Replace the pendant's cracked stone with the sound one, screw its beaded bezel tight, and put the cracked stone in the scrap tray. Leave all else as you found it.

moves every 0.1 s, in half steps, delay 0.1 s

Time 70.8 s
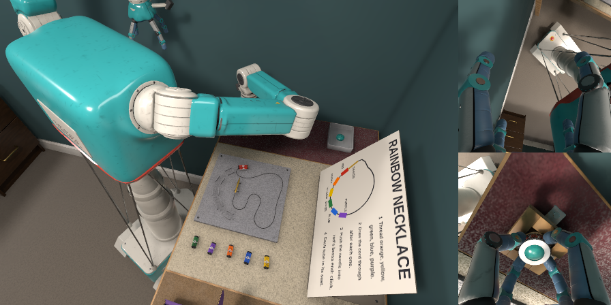C553 R513704443500600500593500462037t500475622i525500622m500525622r474500622e541633378 L430626466501600500577499436126t500573623i573500623m500427623r427500623e373527461

hold
hold
hold
Rt500516493i477500489m500476489r523500489
R500496497500504500500t500501500i499500500m500499500r501500500
Rt500499500i501500500m500501500r499500500
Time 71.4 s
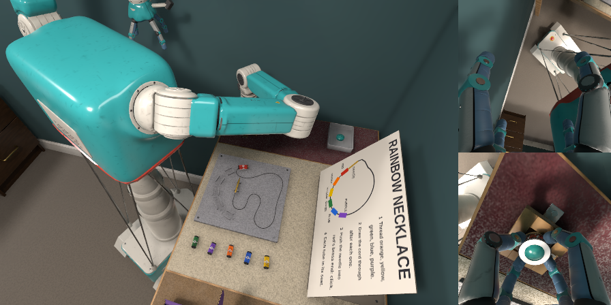C553 R513704443500600500590500457038t500475622i525500622m500526623r474500622e541633378 L430626466501600500577499436126t500573623i573500623m500427623r427500623e373527461

R498494499500502500500t500498500i502500500m500502500r498500500
R500484500t500497500i502500500m500502500r497500500
R500466500t500492500i507500500m500507500r492500500
R498446499t500483500i517500500m500516500r483500500
R498432499t500477500i523500500m500523500r477500500
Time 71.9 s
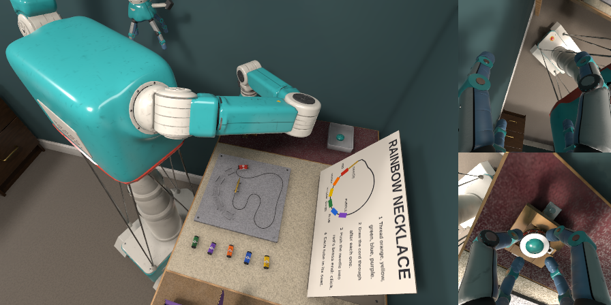C553 R513699443500600500590500457051t500468623i531500623m500532623r468500623e541631378 L430626466501600500577499436126t500573623i573500623m500427623r427500623e373528461

R498428499t500479500i523500500m500522500r478500500
R500432500
R498450499
R498468499
R498484499t500499500
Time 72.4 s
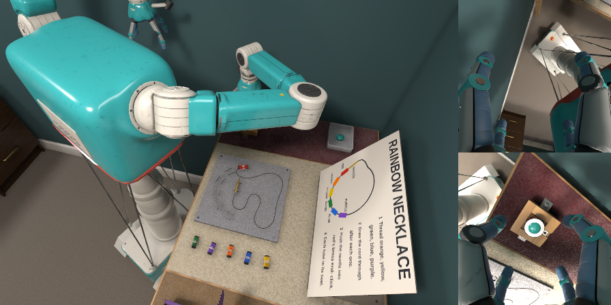C553 R513683443500600500590500456098t500444623i556500623m500556623r444500623e543623378 L430626466501600500577499436126t500573623i573500623m500427623r427500623e373527461

hold
Rm500501500
hold
hold
hold
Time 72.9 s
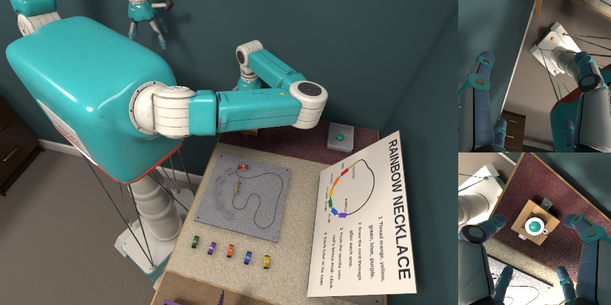C553 R513682443500600500590500456099t500444623i557500623m500556623r444500623e543622378 L430626466501600500577499436126t500573623i573500623m500427623r427500623e373527461

hold
hold
hold
hold
hold
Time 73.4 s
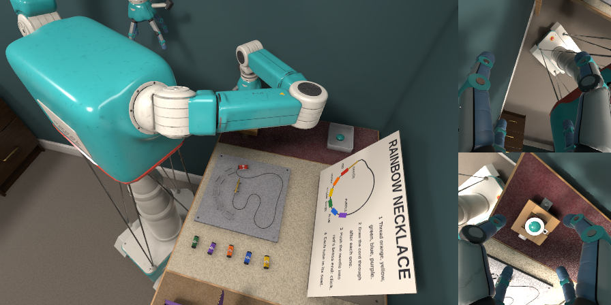C553 R513682443500600500590500456100t500444623i557500623m500557623r444500623e543622378 L430626466501600500577499436126t500573623i573500623m500427623r427500623e373527461

done
